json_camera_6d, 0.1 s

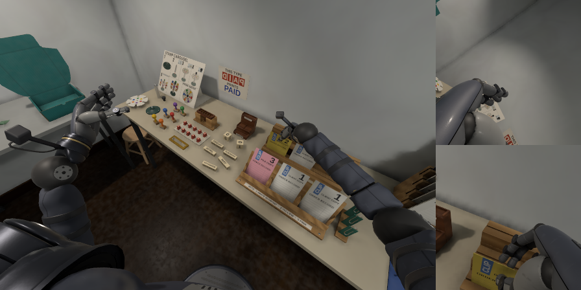R 296 -36 759, -25 40 88, 63 -62 46, 15, tips 15 32 124, 24 62 125, 6 61 125, -10 40 66, -22 39 60. L -283 -128 449, 74 -59 32, 68 62 -39, 96, tips 15 12 123, 21 -106 124, 4 -106 125, -13 -107 122, -28 -104 102. Camera 682, 0 -68 -74
{"right": {"position": [0.296, -0.036, 0.759], "rotation": [-0.733, -0.673, 0.099, 0.634, -0.624, 0.456], "gripper": 0.015, "thumb": [0.015, 0.032, 0.124], "index": [0.024, 0.062, 0.125], "middle": [0.006, 0.061, 0.125], "ring": [-0.010, 0.040, 0.066], "little": [-0.022, 0.039, 0.060]}, "left": {"position": [-0.283, -0.128, 0.449], "rotation": [-0.033, -0.509, -0.860, 0.676, 0.623, -0.394], "gripper": 0.096, "thumb": [0.015, 0.012, 0.123], "index": [0.021, -0.106, 0.124], "middle": [0.004, -0.106, 0.125], "ring": [-0.013, -0.107, 0.122], "little": [-0.028, -0.104, 0.102]}}

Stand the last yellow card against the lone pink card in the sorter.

{"right": {"position": [0.296, -0.036, 0.759], "rotation": [-0.733, -0.673, 0.099, 0.634, -0.625, 0.456], "gripper": 0.010, "thumb": [0.015, 0.036, 0.124], "index": [0.024, 0.058, 0.125], "middle": [0.006, 0.057, 0.125], "ring": [-0.010, 0.040, 0.066], "little": [-0.021, 0.039, 0.060]}, "left": {"position": [-0.283, -0.128, 0.449], "rotation": [-0.033, -0.509, -0.860, 0.676, 0.623, -0.394], "gripper": 0.096, "thumb": [0.015, 0.012, 0.123], "index": [0.021, -0.106, 0.124], "middle": [0.004, -0.106, 0.125], "ring": [-0.013, -0.107, 0.122], "little": [-0.028, -0.104, 0.102]}}
